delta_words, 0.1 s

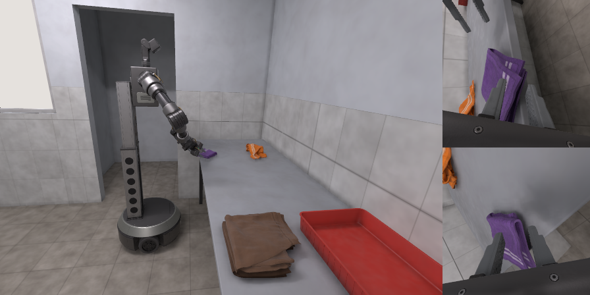R -126 572 1614, 46 63 62, -38 78 -50, 36. L -218 606 1773, 72 47 -52, -38 88 28, 30. Base. Camera 638, 1 30 95, 100 -4 0

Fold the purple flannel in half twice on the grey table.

R right 7 down 2 away 3 tipnear 1 L right 7 down 5 near 5 tipaway 0 B500500500
